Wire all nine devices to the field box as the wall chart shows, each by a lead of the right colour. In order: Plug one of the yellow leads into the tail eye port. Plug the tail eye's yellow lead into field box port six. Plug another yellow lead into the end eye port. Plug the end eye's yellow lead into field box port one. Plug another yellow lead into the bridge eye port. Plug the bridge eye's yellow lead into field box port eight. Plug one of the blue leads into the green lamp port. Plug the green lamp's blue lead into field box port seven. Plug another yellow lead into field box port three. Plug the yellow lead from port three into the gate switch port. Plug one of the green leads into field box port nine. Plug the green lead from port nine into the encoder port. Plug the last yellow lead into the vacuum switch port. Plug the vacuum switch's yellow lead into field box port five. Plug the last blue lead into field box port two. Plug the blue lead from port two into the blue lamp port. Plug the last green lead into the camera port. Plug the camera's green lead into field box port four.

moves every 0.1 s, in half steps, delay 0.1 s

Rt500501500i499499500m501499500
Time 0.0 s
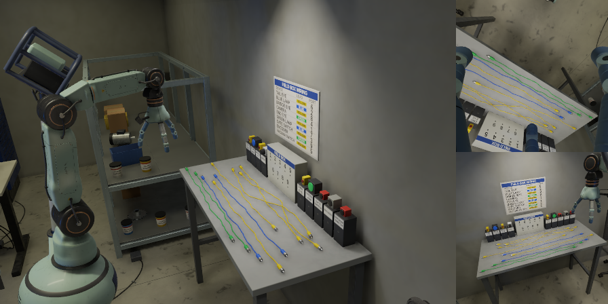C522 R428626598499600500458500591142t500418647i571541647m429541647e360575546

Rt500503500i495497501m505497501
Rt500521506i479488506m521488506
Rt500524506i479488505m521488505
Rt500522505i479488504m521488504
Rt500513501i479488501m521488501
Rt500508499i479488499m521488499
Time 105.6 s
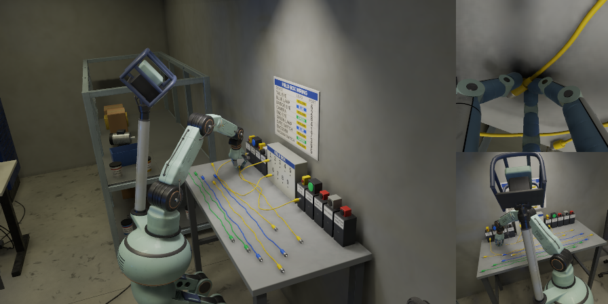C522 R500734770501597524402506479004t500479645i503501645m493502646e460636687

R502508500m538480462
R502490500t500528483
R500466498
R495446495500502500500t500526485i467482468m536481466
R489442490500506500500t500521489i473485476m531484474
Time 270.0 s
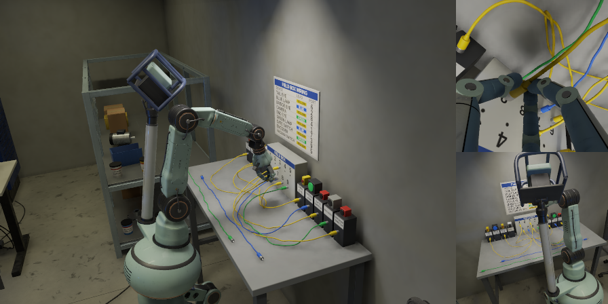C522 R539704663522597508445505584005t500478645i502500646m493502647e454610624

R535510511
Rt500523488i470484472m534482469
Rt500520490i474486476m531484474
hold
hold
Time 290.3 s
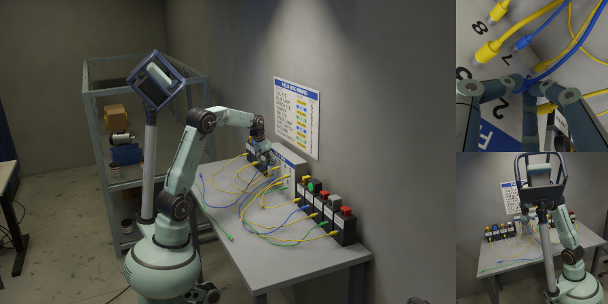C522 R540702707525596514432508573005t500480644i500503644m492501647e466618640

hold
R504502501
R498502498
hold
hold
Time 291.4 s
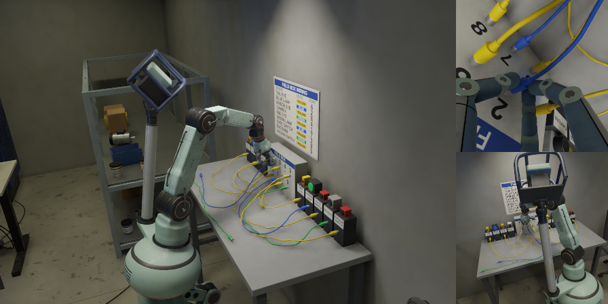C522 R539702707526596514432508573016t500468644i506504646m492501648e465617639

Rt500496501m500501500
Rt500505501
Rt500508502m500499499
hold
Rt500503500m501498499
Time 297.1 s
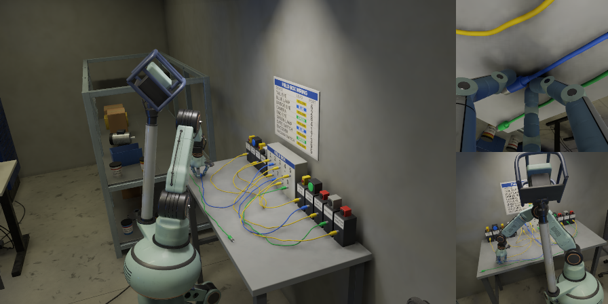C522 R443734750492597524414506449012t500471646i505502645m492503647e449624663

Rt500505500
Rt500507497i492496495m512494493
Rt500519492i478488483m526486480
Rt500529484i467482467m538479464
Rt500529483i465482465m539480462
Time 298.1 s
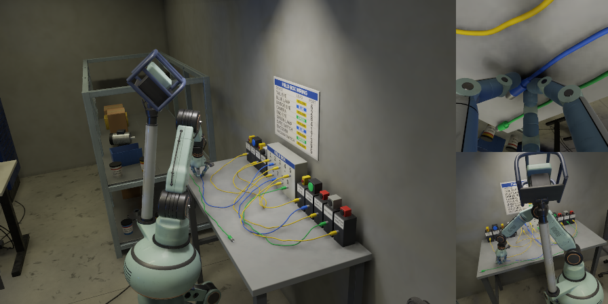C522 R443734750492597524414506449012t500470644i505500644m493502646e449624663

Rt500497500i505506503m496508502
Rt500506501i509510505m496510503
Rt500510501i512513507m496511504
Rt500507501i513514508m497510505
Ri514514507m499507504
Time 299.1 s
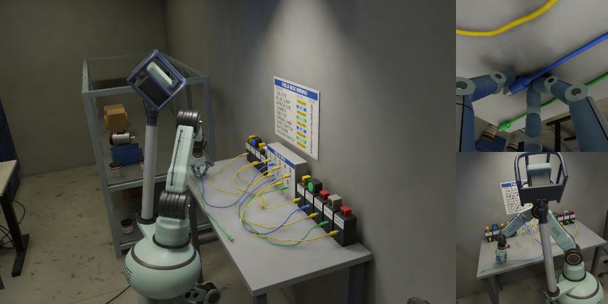C522 R444734750493597524414506449017t500469645i508506645m493506648e449624663

R498504500
R497496504
R497498504500498500500i500496501m499498497
R496504501i495491499m500497497
R498510502500498500500i492487497
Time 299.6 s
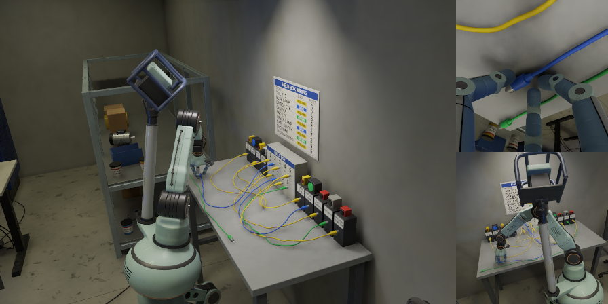C522 R443733751492597524414506449021t500469645i511508648m492506648e448624663

R500512502i491488496
R500512500i494494497
R500512500i499503499
R500512500t500502499i505511501
Rt500504498i506511502m500501502
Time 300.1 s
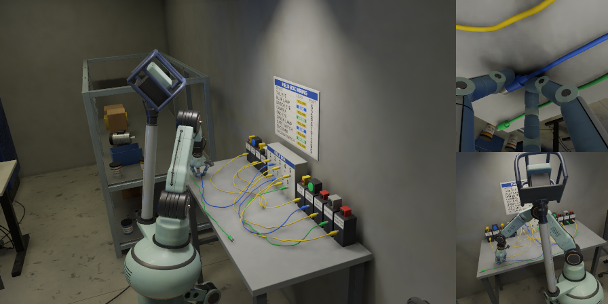C522 R443734751492597524415506448014t500468646i503498644m491505646e448625664

Rt500502499i505507503
Rt500499500i508508505m501501503
Ri511509507
Ri512510507m500501503
Ri513510507m498501502
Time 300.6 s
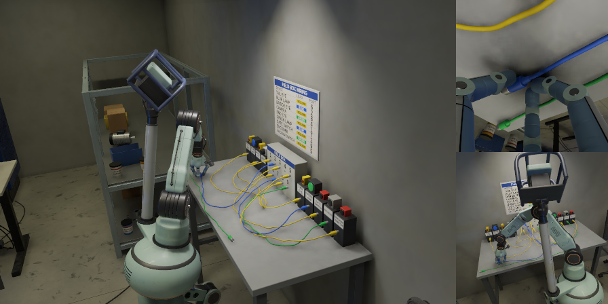C522 R443734751492597525415506448015t500470645i506504645m493505647e448624664

R500516498t500501502i498498501m504497499
hold
Rt500502502i497498501
Rt500504501
Rt500505500
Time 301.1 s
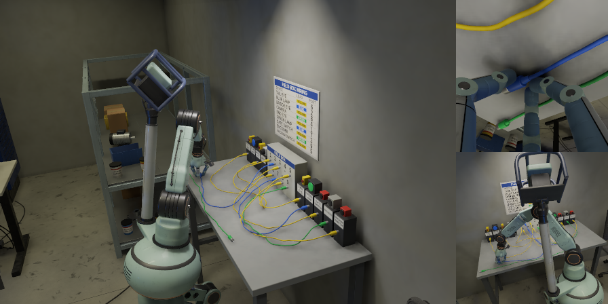C522 R443734751492597525415506448012t500471647i504502646m492504648e448624664

Rt500506500
Rt500507497i493497496m511495494
Rt500518491i479488483m526486481
Rt500529483i466481467m538479464
Rt500530482i464480463m540479460
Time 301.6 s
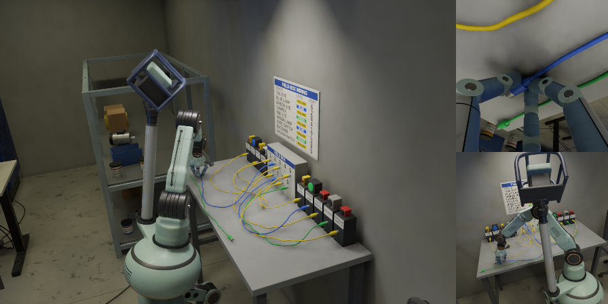C522 R443734751492597525415506448006t500478645i503501645m493502647e448624664

Rt500529483i465481464m539479461
R502502500t500528484
R502480500
R504458503
R508442503500502500500t500523488i470484472m535482469
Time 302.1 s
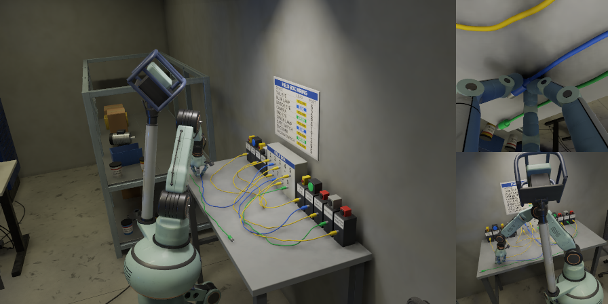C522 R443731751492597524415506448004t500479645i502500645m493502647e448623662

R513446506500510500500t500519491i474486478m531484475
R521462509500522502500
R529474512501530506500i473486477
R537480513503534506500t500520490
R542482516503536504500
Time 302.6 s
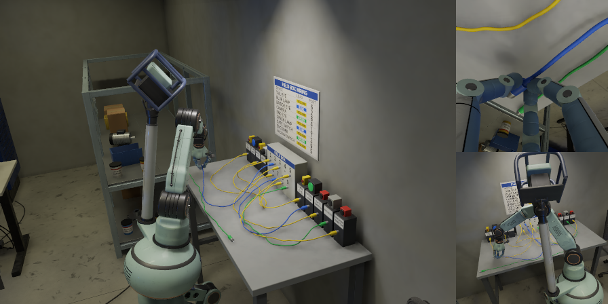C522 R449720753494596526407504464005t500478645i503500645m494502647e449621659

R542484518503536504500
R542484518503536506500
R542486516503534506500
R542488516503536504500
R542490516503536504500
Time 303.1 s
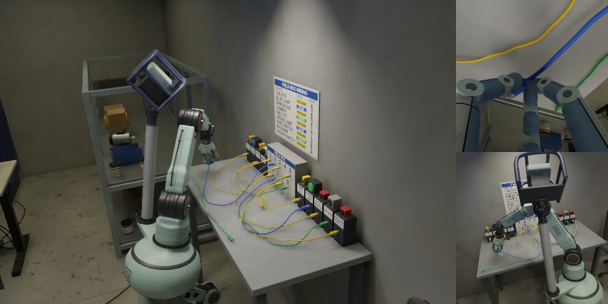C522 R460716758498595530400499497005t500478645i503500645m494502647e452623660

R542492518503536506500
R542496518503536506500
R542498518503536504500
R540500516503534504500
R542504516503534504500
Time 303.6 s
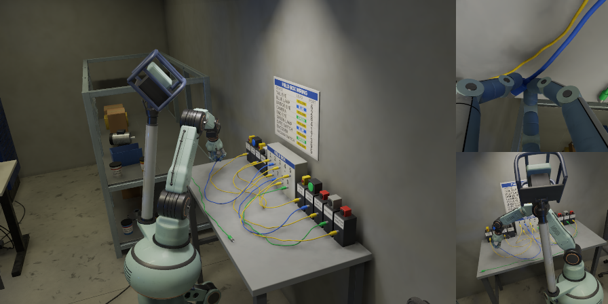C522 R472714763504595532405493531005t500478645i503500645m494502647e455625663

R542508516503536504500
R542510518503536506500
R542512518503534506500
R542512518503536504500
R542514516503536504500
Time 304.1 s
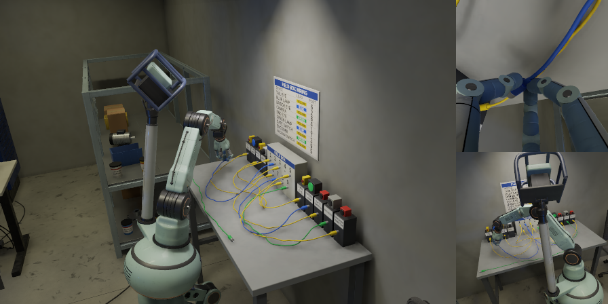C522 R484717767509594532421487560005t500478645i503500645m494502647e458630668

R542514516503536504500
R544514516503536506500
R550516519503530504500
R560522522502520502500
R562526522502512502500
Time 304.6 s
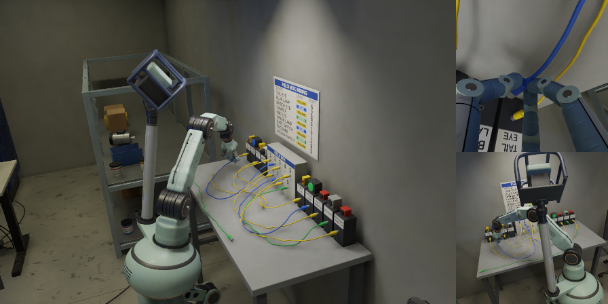C522 R497721772515594531444482581005t500478645i503500645m494502647e463639674

R552524519
R535516513
R515506506500500498500
R504500501
hold
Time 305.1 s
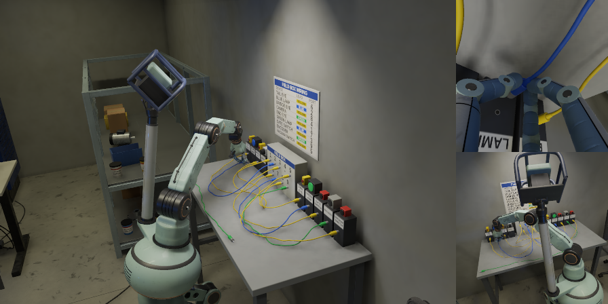C522 R507725776515594531447482583005t500478645i503500645m494502647e466645678

hold
R507488505501504496500
R515478510501506494500
R517482510501506496500
R517492508
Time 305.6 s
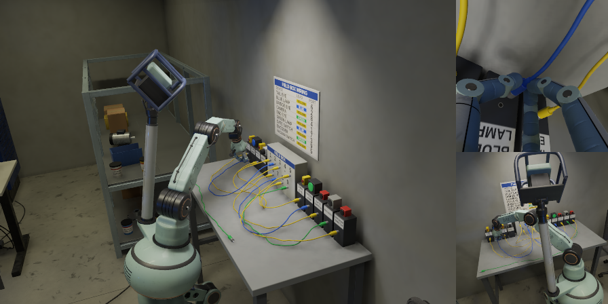C522 R509722777518593530448483584005t500478645i503500645m494502647e466646679

R512496504500502498500
hold
hold
hold
R504500503
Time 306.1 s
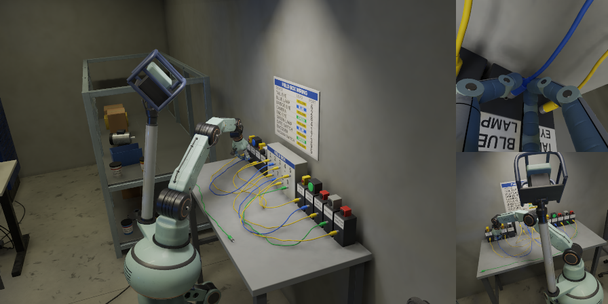C522 R511722778520593530449483585005t500478645i503500645m494502647e466646679

R508500503
R512500504
R512500504
R512500504
R515500506t500523488i469485473m534483470
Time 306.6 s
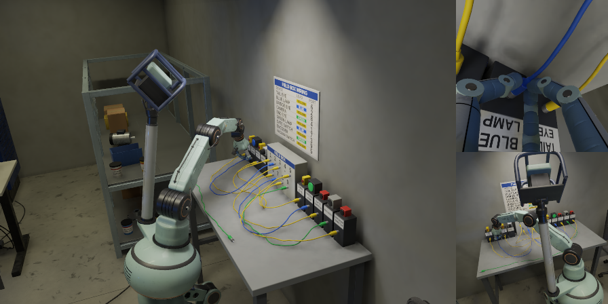C522 R513722778520593530449483585005t500478645i503500646m494502647e467649681

R519500507t500526486i467483468m536481465
R521500507t500529483i464482463m538480460
hold
hold
hold
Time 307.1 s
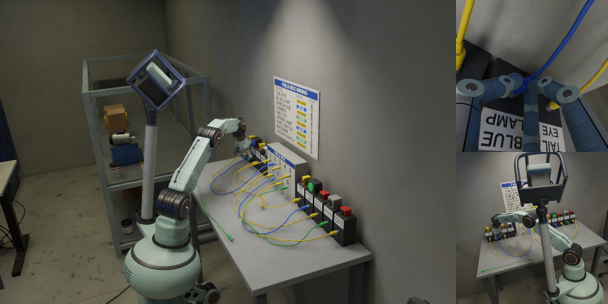C522 R515722779519593530450483585004t500479645i504500646m495502647e468651682

R504500501
R498500498
R498500500
R498500500
Rt500523488i469484471m534482469
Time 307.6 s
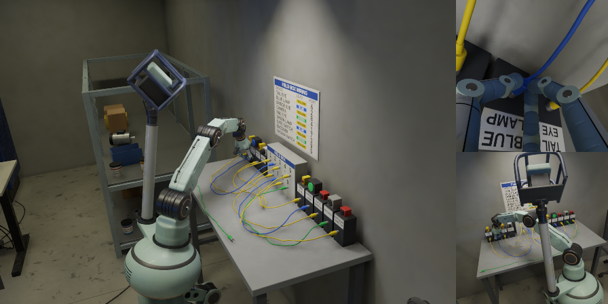C522 R514722779520593530450483585004t500479645i503500646m494502647e468650681

Rt500519491i473486477m530484475
hold
Rt500520490m530484474
Rt500486500i505505501m498503499
Rt500484499
Rt500485498m498503499
Rt500491500
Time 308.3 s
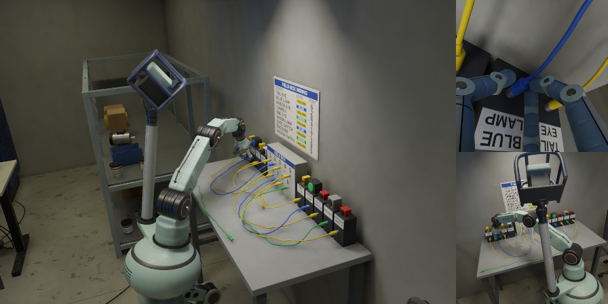C522 R514722779520593530449483585019t500465644i507504646m492504647e468650681

Rt500500502
Rt500503502
Rt500504502
hold
hold
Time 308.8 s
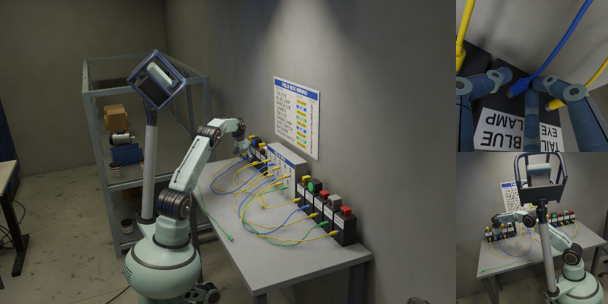C522 R514722779520593530449483585019t500466647i508505647m491505647e468650681

hold
hold
R495482493
R487466488500498500500
R471462490498488498500
R456470496496478497500
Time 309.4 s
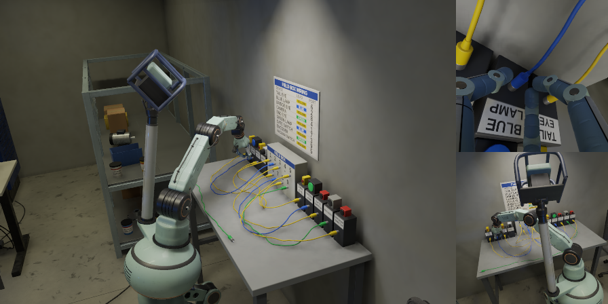C522 R511716777519593531446484583019t500466647i508505647m491505647e466645678

R444474498496472497500
R436478499497468496500
R430484499497464496500
R430490499497464496500
R430496499497466496500
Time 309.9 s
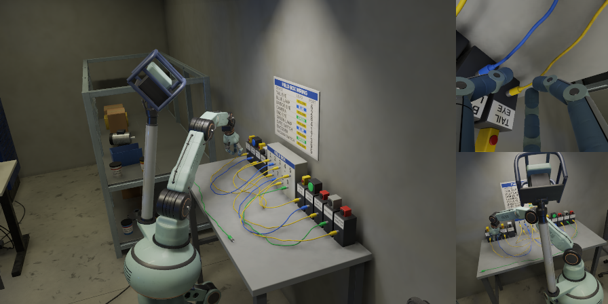C522 R493711777513593533423489563019t500466647i508505647m491505647e460637674

R430500499497466496500
R430502499497466496500
R430502499495466495500
R428504498494464497500
R430504499496466497500
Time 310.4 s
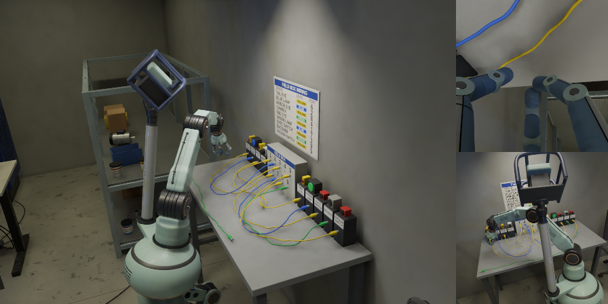C522 R474711777507594533407495535019t500466647i508505647m491505647e454633673

R428502498497466496500
R430502499497466496500
R430504497497466496500
R428504498497466496500
R430504499497466496500
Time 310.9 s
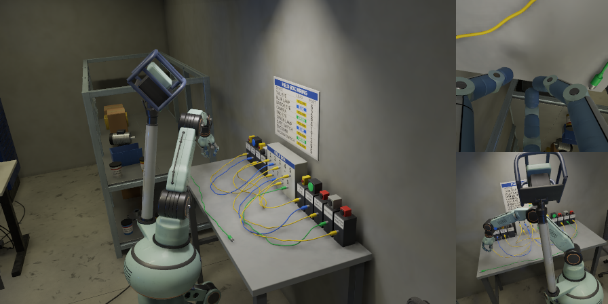C522 R454712776501595531400500504019t500466647i508505647m491505647e448631672

R430506499497464496500
R430508499497464496500
R430512499495466495500
R434518499494466497500
R436522499496466497500
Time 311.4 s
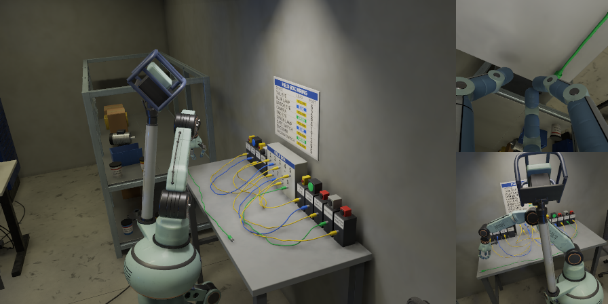C522 R435715776496596527404504471019t500466647i508505647m491505647e442632675

R438524498497468496500
R440526498497468496500
R454524500498474498500
R470518500498482498500
R484508498
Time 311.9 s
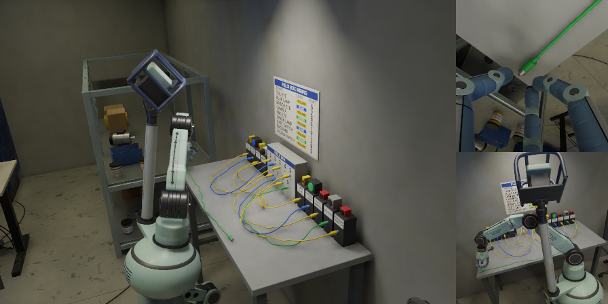C522 R421721775493597523415506447019t500466647i508505647m491505647e437635679

hold
R500500500
hold
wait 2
R502520500500498502500
R502540500
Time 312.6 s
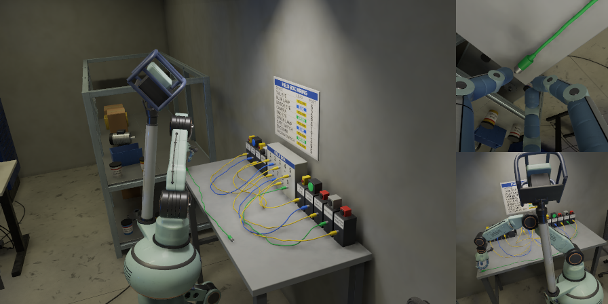C522 R420722775492597523416506447019t500466647i508505647m491505647e437635679

R502552502502498500500
R502552502502498500500
R502542500
R500532500
R500518500
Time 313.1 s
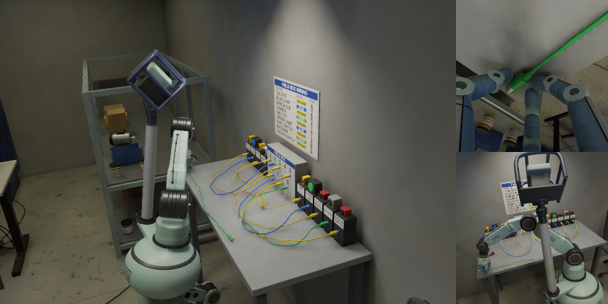C522 R421734775491597523416505445018t500466647i506503645m491505647e437639682

Ri506504504
Rt500501500i510506506m501501501
Ri513508507
Rt500505500i499500502m504498500
Rt500505500m505498500
Rt500505500i499499502m505497500
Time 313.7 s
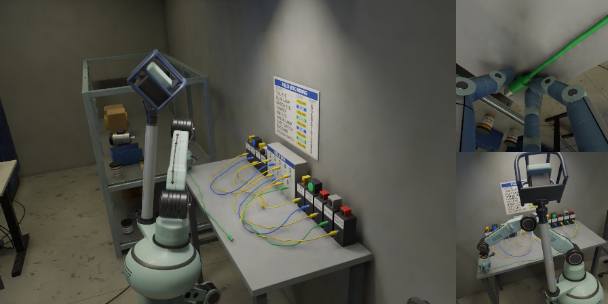C522 R421734775491597524416506445014t500470647i504502645m491504647e437638682

Rt500505500i499500501
Rt500505500
Rt500501500i500501501m504499499
Rt500512495i486493490m518491488
Rt500524488i473485477m531483474
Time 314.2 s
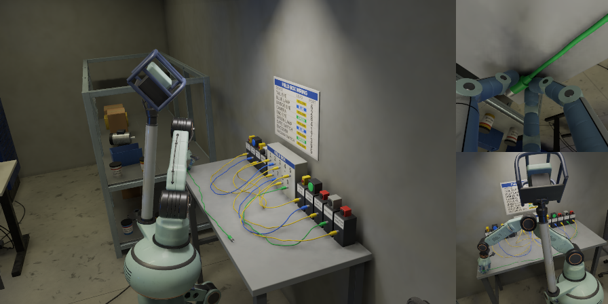C522 R421734775491597524416505445009t500475646i504501646m492503648e437638682

Rt500531482i465481463m539479460
Rt500528484i466482465m538481463
Rt500528484m538481463
R502510500
R500492500
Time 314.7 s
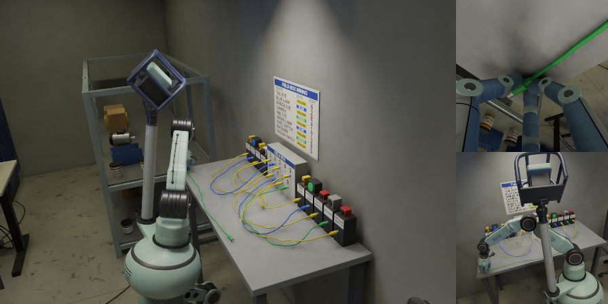C522 R421734775491597524416505445005t500478645i503500645m493501646e437638682

R502470500
R506448497t500525486i468483469m536482466
R515442494500504500500t500520490i474486477m530485475
R534454490500516500500t500519491i475487479m529486476
R552470485500528500500
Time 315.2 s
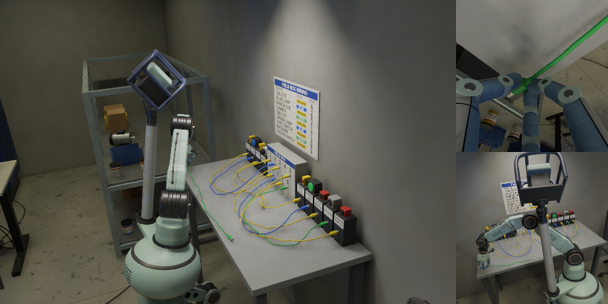C522 R425723774492597524414505450005t500478645i503500645m493501647e439634678

R565480481500534500500
R574482476498536500500
R574484476498536500500t500521489i473486476m531485473
R574486476500536500500t500519490i474487478m530486476
R572486473500536500500
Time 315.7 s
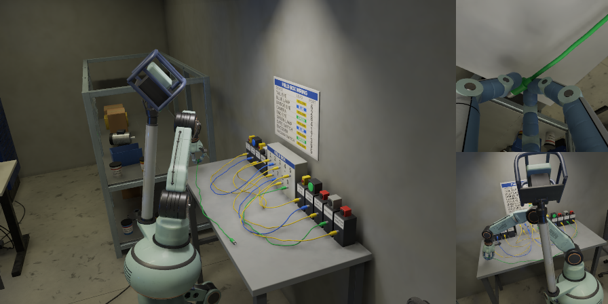C522 R444718768500597525402505481005t500478645i503500645m493501646e445629670

R569484467498536500500
R564482458498536500500t500519491
R559484449498536498500
R558488443500536498500t500521489i473486476m531485473
R558492443500538500500
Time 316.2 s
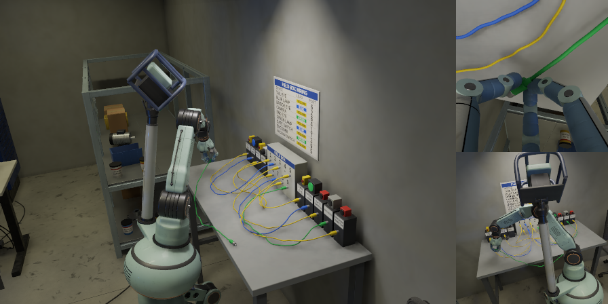C522 R462714756509597523401505515005t500478645i503500645m493501647e450622660

R559496451498536500500t500524487i470484472m534483469
R564502462498536500500t500526485i467482467m537482464
R569508471498538500500t500525486i468483469m536482466
R572514475498538500500t500520490i474486477m530485475
R574516478500536500500t500519491i474487478m529486476
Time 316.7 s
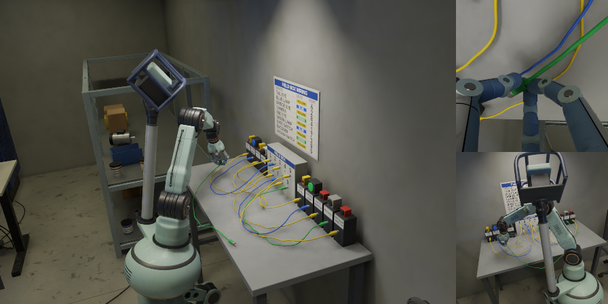C522 R480715745515597518413505548005t500478645i503500645m494501647e454621655

R574516478500536500500
R574514478498536498500
R576516478498536498500
R573516480500536500500
R575518484500536500500
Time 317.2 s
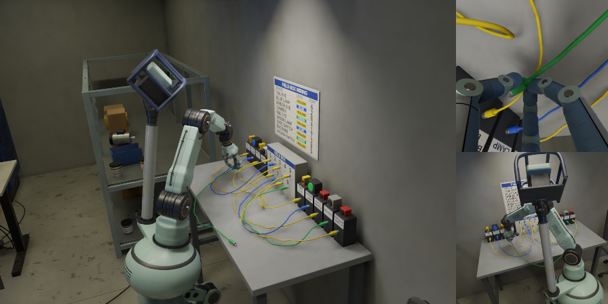C522 R500720739520597511434505575005t500478645i503500645m493501647e460624657

R575522494500526498500
R578526503500516498500
R565524509500508500500t500521489i473486476m531485473
R547520512
R525510509t500520490i474486477m530485475
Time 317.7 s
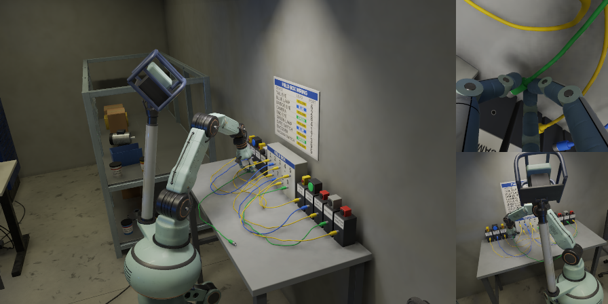C522 R518726740521597508445505584005t500478645i503500645m494501647e468631663

R508502503500500498500t500519491i474487479m530486476
R500500500
Ri474487478
hold
hold
R507488507500498498500
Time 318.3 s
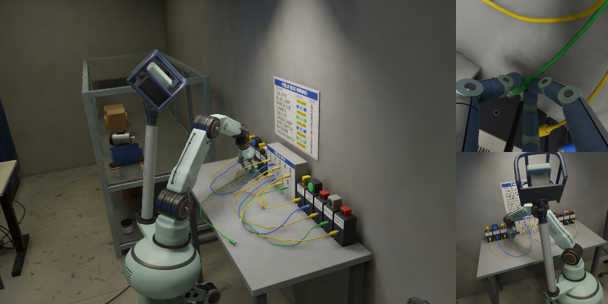C522 R519726740522597508445505584005t500478645i503500645m494501647e468632664

R515478512501494496500
R518482513501494496500
R519490509
R511496506500498498500
R504498503
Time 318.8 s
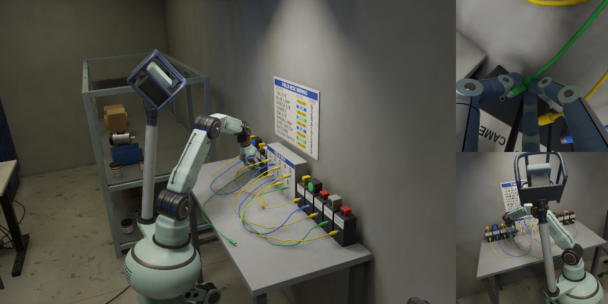C522 R523722743524597509443507582005t500478645i503500645m494501647e469633665

hold
hold
R504500501
R508500503
R510500503
